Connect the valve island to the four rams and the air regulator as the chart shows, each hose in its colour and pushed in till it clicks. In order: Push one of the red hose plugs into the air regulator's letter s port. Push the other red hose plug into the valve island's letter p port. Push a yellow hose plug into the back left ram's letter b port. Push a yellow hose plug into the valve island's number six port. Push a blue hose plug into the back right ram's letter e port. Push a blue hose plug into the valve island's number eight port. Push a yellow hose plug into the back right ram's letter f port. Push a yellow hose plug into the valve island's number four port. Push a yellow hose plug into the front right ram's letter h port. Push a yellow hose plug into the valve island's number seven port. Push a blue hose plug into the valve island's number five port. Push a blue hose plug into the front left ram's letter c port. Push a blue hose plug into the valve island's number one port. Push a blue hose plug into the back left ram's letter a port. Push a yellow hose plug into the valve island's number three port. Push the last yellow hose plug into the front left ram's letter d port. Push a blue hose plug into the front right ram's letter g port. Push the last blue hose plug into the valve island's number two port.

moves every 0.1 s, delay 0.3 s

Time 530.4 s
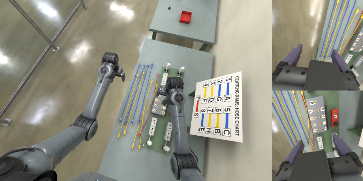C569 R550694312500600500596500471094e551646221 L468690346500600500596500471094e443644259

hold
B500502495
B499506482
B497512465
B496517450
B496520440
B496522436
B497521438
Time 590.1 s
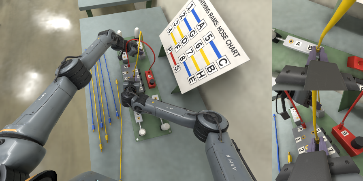C569 R499674341513551585599495487014e568614258 L512674389567569527538499408013e445599302

R500500500 L500500499
L500499499
R500499500
hold
hold
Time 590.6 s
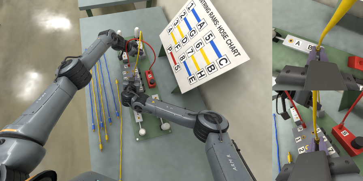C569 R499673341513552584599495487014e568614258 L512674389566570528539500408013e445598303

R500499500500500500515 L500499499500500499515
R500499500500500500506 L500499500500500499506
hold
hold
hold
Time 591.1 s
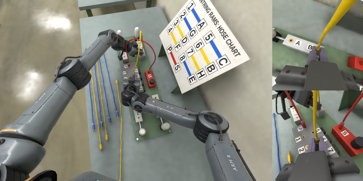C569 R499674341513553584599495488014e568614257 L512674389566570528539500408013e444599302

hold
hold
hold
R499497496 L495497498
R496490490 L485490494
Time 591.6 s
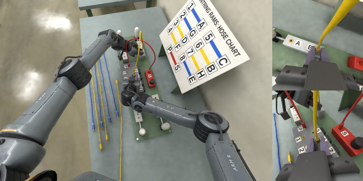C569 R499673341513553584599495488020e568614257 L512674389566570528539500408019e445599303

R491483486 L472484491
R487478485 L464477490
R486475486 L461474490
R485473488 L461473489
R484473490 L461474489
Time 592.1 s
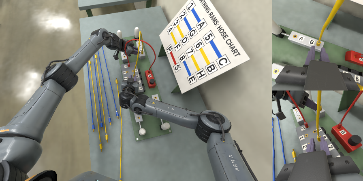C569 R496668337513553584599495488020e570614258 L503668386565570528539500408019e430603301

R483474490 L461473490
R484476491 L464475491e465488491
R486479493 L469478492
R490483496 L475483493
R492487497 L482488495
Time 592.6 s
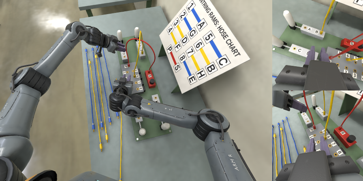C569 R488653330513553584599495488020e567613259 L481653381565570528540500408019e404603296

R495492497 L489493497
L496497499
hold
hold
hold
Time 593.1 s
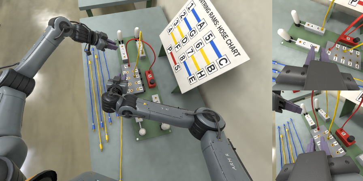C569 R483646328513553584599495488020e564612260 L471646378566570528539500408019e393599292

hold
R500497500 L500497500
R500491500e500492500 L500492500e501491501
R500485501e500484500 L499485501e501484501
R500481501e500479500 L500480501e501479501
R500477500e500479500 L500477500e500478501
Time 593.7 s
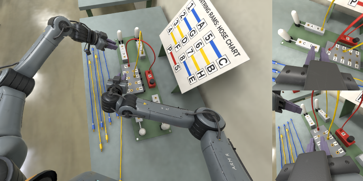C569 R483645328513553584599495488020e564612260 L471646378566570528539500408019e393599292

R500472499e500479500 L500473499e500476501
R500475500e500479500 L500475500e500477501
R500480501e500479500 L500479500e501479501
R500481500e500479500 L500481500e501480500
R500479499e500479500 L500480500e500479500
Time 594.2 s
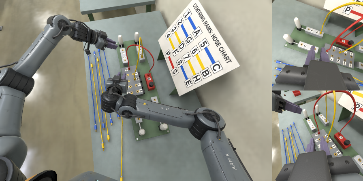C569 R483644328513553584599495488020e564613260 L471644378566570528539500408019e393599292

R500479500e500479500 L500479500e500479501
R500479501e500479500 L500479500e500479500
R500479500e500479500 L500479500e500479500
R500479500e500479500 L500479500e500479501
R500480500e500480500 L500479500e500479501
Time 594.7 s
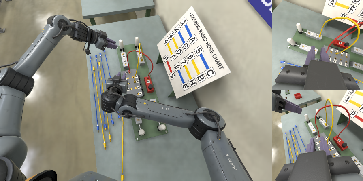C569 R483644328513553584599495488020e564613260 L471645378566570528539500408019e393599292

R500480500e500480500 L500480500e500480500
R500480500e500480500 L500480500e501480500
R500481500e500480500 L500481500e501480500
R500482500e500480500 L500481500e501480500
R500484500e500479500 L500484499e501481500
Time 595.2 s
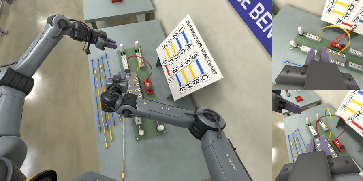C569 R483644328513553584599495488020e564613260 L471644378566570528539500408019e393599292

R500489500e500484500 L500490500e501485500
Re500493500 L500496500
hold
hold
R500498500
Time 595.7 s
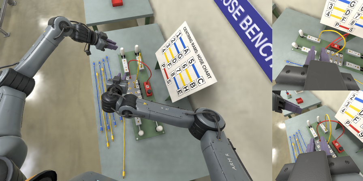C569 R483646328513553584599495487020e564613260 L471647378566570528539500408019e393599292

hold
B499501500
B496507500
B489519499
B481532499
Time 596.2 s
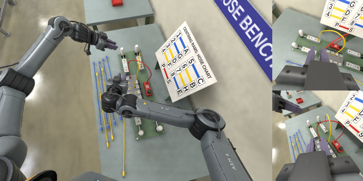C569 R483646328513553584599495488020e564612260 L471646378566570528539500408019e393598292

B476542499
B475544499
B477540499
B482530499
B490517500
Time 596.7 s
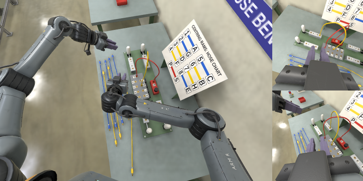C569 R483646328513553584599495488020e567612260 L471646378566570528539500408019e396598293

hold
hold
hold
hold
hold
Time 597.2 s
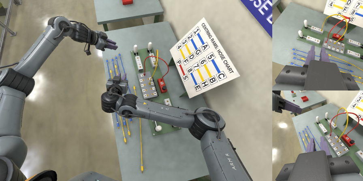C569 R483646328513553584599495487020e563612260 L471646378566570528539500408019e393598292

hold
hold
R500495491 L498499496500502500500
R501491482500499500500 L496499493500505500500
R501493481499497500500 L496501492500511501500
R502497484499496500500 L499504492500516501500
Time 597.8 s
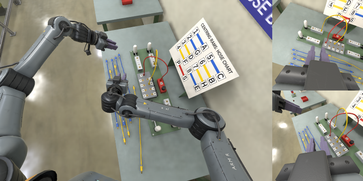C569 R483646328513553584599495488020e564612260 L471646378566570528539500408019e393598292

R502501486497497500500 L500506493499518503500
R502504486495497501500 L500509493498517506500
R501506486494497501500 L500509493499516509500e526479519
R502508487493497501500 L500511493500516510500e526475519
R501510487492497501500 L499513494500515511500e527475516
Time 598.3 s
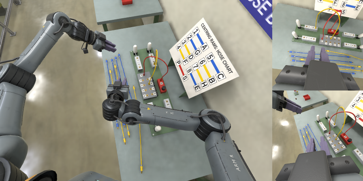C569 R484643319509555583600495492020e568614258 L469648374568572512518500402019e397594296

R502512486492497500500 L499514494500515511500e529477514
R503514486492497500500e500521479 L499516493501515511500e528482511
R502516486492497501500e500518479 L499518493502514511500e527487508
R501518485493497501500e499517478 L500520493503514511500e526491506
R503521485493497500500e498519477 L500522493504515511500e524495505
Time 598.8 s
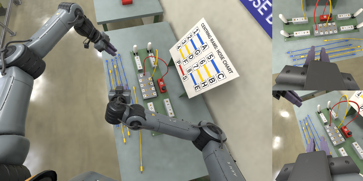C569 R485648311503566575600496499020e570625248 L469654370555583493488500401019e412581305

R503523486492497500500e498518477 L500524493504515510500e521497503
R502525486492497500500e497517477 L500525493504515510500
R502527486492497500500 L500526493505515510500
R503528486492497500500 L501527494506514509500
R502530486492497500500 L500529493506514509500
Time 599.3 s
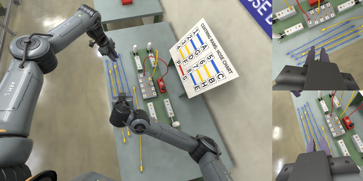C569 R486659304499576565600497506020e569636235 L469666366534593486460500408019e425578308

R502531487493497499500 L500530493506515509500
R503533487493497499500 L502530494507515508500
R502533488492497500500 L502530495508515508500
R501534488492497499500 L501530494508515508500
R501534489493497499500 L501530495508514507500
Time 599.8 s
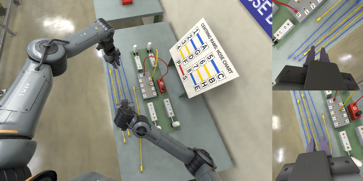C569 R487675296496585552599498512020e567644223 L469681363513598489436500423019e433582308

R503534490493497499500 L501530495509514506500
R502534489492497499500 L501528495510515506500
R501533491492497499500 L501527496510515505500
R501533492492497499500 L501526497510515504500
R502533493492497499500 L502525497510514504500
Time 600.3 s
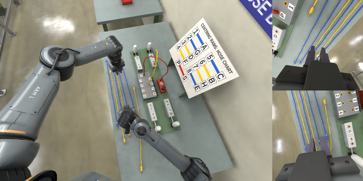C569 R489694290495592539598498518020e563648212 L470698360498600502417500444019e435588307

R501532493492497499500 L501524496511513504500
R501528495492498499500 L501520497512510504500
R500524497492499499500 L500516498511506503500
R500518498493499499500 L501511499509503502500e496512496
R501511499495499499500 L501506500507501502500e495511496
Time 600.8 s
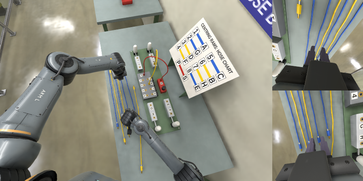C569 R489712285495597524597499524020e555650208 L471712358493597523405500469019e435594305

R501505499 L500503500504500501500
hold
hold
hold
R500507498
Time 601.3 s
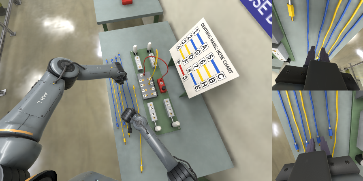C569 R490721284496599513597500526020e549650209 L471717357490592538403500475019e434599303

R501515496
R501519495
R501518496
R501515496
R501511496
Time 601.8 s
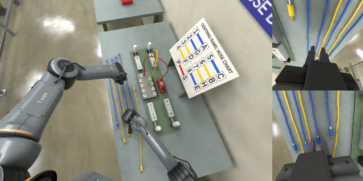C569 R490725283496599514597500525020e549650209 L471717357490592538403500474019e433599303

R501508497
R501507499
R500505501
R499503501
hold
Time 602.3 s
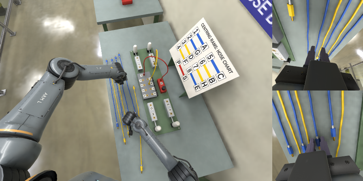C569 R490732281496599514597500526020e550650210 L471717357490592538403500474019e433599303

hold
R500500500500500500480
hold
hold
hold
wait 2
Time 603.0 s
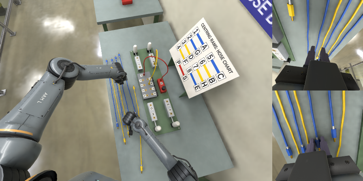C569 R490733281496599514597500526020e549649210 L471717357490592538403500474019e433599303

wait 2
R501495496
R503490490
R506491480
R508493471
R510496461
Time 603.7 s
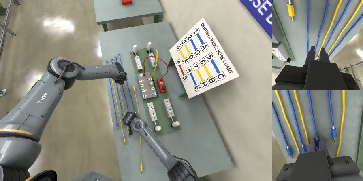C569 R490732281496599514597500526014e550650210 L471717357490592538403500474019e433599303

R511498455e528501473
R512499454
R512500454
R511501453 L500500500501500501500
R511502454 L499500500502500501500
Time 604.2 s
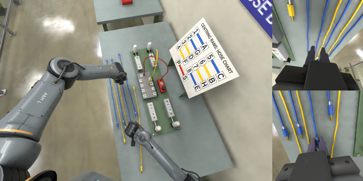C569 R495729263496599514597500525014e561651196 L471717357490592538403500474019e433599303

R511503460 L500500500503500500500
R509504467 L500499500503500500500
R506506476 L499499500503500501500
R504507484 L500500500503500501500
R503508491 L500500500503500501500
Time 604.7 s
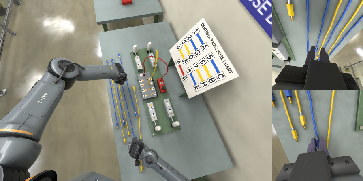C569 R501729239496599514597500525014e577648186 L471718357490591540403500475019e433599303

R501507496500500500514 L500500500503500501500
R500504499500500500506 L500500501503500501500
hold
hold
hold
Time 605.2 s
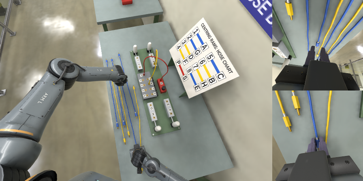C569 R504733230496599514597500526014e581647185 L471717357488588545403500474019e433599303

hold
R500499500
R500494500499500499500 L500499500503500501500
R499489501497500499500 L500499500506500502500
R498486501493500498500 L500500499506500502500
R499485502488500497500 L500500499505500501500
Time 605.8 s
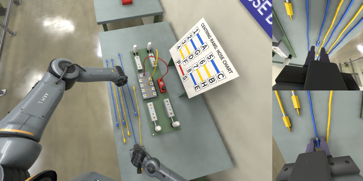C569 R503733231496599514597500525020e581647185 L471717357488588547403500475019e434600303

R499485504486500496500 L499500500504500501500
R499487504485500496500 L499500500504500501500
R499488505485500496500 L500500500503500501500e497504498
R499489505485500495500 L500500500503500501500e494506497
R499491506487500496500
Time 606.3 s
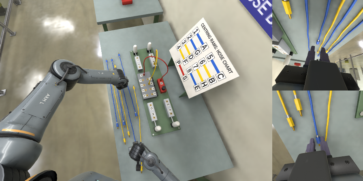C569 R503726232500600498597500525020e568650175 L471717357485582555403500474019e434601302

R498492507489500497500 L500499500502500500500
R499494505492500497500
R499496504494500498500 L500500500501500500500
hold
hold
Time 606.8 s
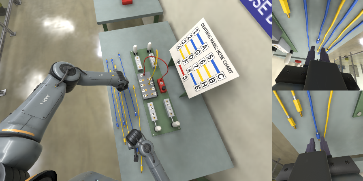C569 R502720234507596472597501525020e546651175 L471717357484579559403500474019e433603302

hold
R501508494495500498500 L497510510503500501500
R502516489491500497500 L494520521505500502500
R503519487490500497500 L494524524506500502500
R504519487490500498500 L495522523506500501500e517528482
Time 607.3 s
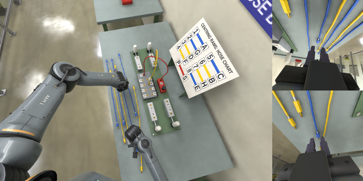C569 R502719235508594467597500525020e543651178 L471717357484579560403500474019e433603302

R503515492492500498500 L496517515505500501500e512524483
R501511496494500499500 L497512507504500501500
R500508499497500499500 L500508503
R500506499 L501506500
R500505500 L501505499
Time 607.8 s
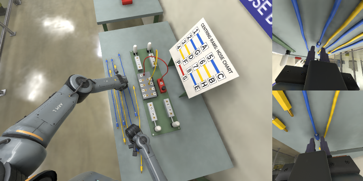C569 R504729229513586451597500525020e539651183 L468728368482572567403500474019e442615294

R500504500 L500504500
hold
hold
hold
R500500500500500500480 L500500500500500500480
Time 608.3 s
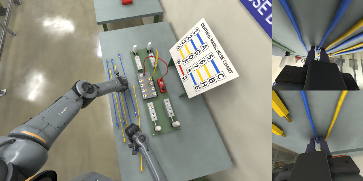C569 R504732229514585449597500525020e538651185 L468731368482571568403500474019e446620290

hold
R500500500
hold
hold
hold
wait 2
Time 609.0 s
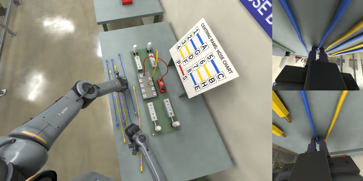C569 R504732229514585449597500525014e538651185 L468731369482571568403500474014e446620290

R501495501504500501500 L499493499496500499500
R502490502509500503500 L499486499491500498500
R504484504513501504500 L498480499486498496500
R507479505516501504500 L498478497483496495500
R510476506516501504500 L497478496483494495500
R512476507515501504500 L496480495485491495500
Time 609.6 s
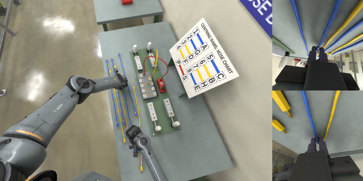C569 R504729230511590457597500525014e541651181 L467727368483577562403500474013e442615294

R513477509514502503500 L496481495485490495500
R514478511514502503500 L496483495485489494500
R516478514514502503500 L496484494486488494500
R518478514514502503500 L498484492487489494500
R518478515515502503500 L500485492487489493500
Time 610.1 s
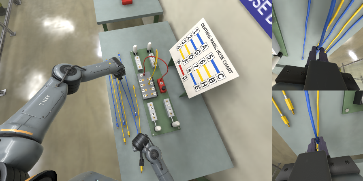C569 R510716234504599485597500522014e554650168 L465716366485593534408500460013e435604301

R519479517515502503500 L501486492487489492500
R520481520514501503500 L503487491487489492500
R520483521514501503500 L504487490488489491500
R521484521514502502500 L506488490489489491500
R521486522515502502500e558479525 L507488491489489490500
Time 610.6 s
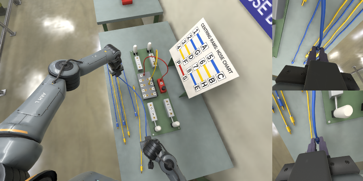C569 R520704242498599512598500519014e573646163 L465708362494599508419500441013e436600303

R522488524515502503500e562472533 L511489490489489490500
R523490524514502503500e553469530 L513491489490489490500
R523492523514502503500e539472521 L515492487490489489500
R523494522514501502500 L513494486490489489500
R524495524515501501500 L516494486491489488500
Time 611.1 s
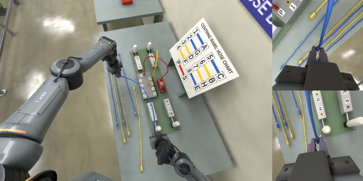C569 R532696255494592539599499515014e600636173 L469701356513598488433499426013e439599303

R525497526515502501500 L520495485492489487500
R524500527515502502500 L521497483493489487500
R522503529515502502500 L525498481493489487500
R519505531515502501500 L529499479493489487500
R517506534515502501500 L532500478494489487500e473520486
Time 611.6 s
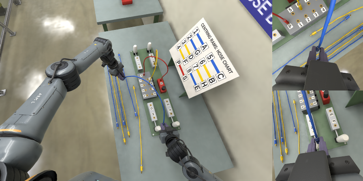C569 R545693268493578562599500512014e614625178 L479698348538590477450499413013e434601302

R515508536514502501500 L536502477495488487500e475523482
R514511538512502501500 L541503477496488488500
R513513538508502501500e489512519 L544506479498488491500
R511514536505502501500e489511522 L546508483499488495500
R510515534502502500500 L547511487500490498500
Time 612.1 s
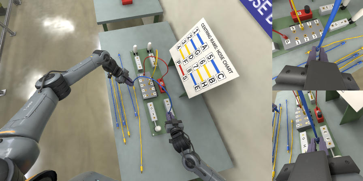C569 R555697287494558581600499508014e612627180 L497699336562575479470498405013e420612295

R508516531 L547514490501492499500
R505514526 L541515493
R503511520 L533513495
R501508515 L525510497
R500505510 L517508498
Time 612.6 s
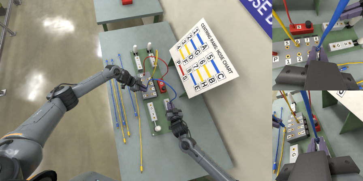C569 R560705306496552585600499505014e605634191 L522705329571570490487498401013e424624287

R499503505 L508505498
hold
hold
L500500500
hold
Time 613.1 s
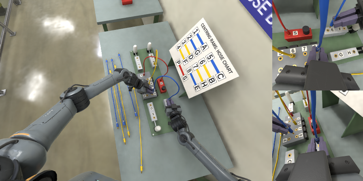C569 R561709312496553585600499505014e601636197 L532709327570570490488499401013e436625287

hold
hold
hold
hold
R501505500 L501506500
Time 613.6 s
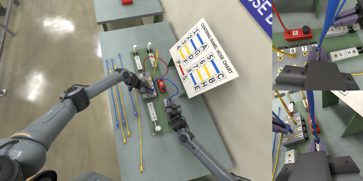C569 R561708312496553585600499505014e601636197 L532709327570570490488499401013e436625286

R501511501 L501511500
R500512500 L501512500
R499510500 L500510500
R500507500 L500507500
R501505500 L500505500
R500504500 L500505500
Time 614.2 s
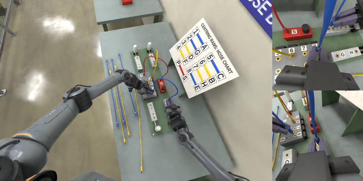C569 R561712312496553585600499505014e600637197 L532713327571570490487499401013e440625286

R500505500 L500505500
L500503500
hold
hold
R500504499 L499504500
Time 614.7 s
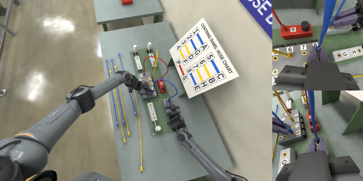C569 R561715312495552585600500506014e598638198 L532716327571570490488499401013e443625286

R500508498 L499508500
R500510498 L498510500500499501500
R500510498 L498509500
R500510497 L498510500
R500511497 L497510500
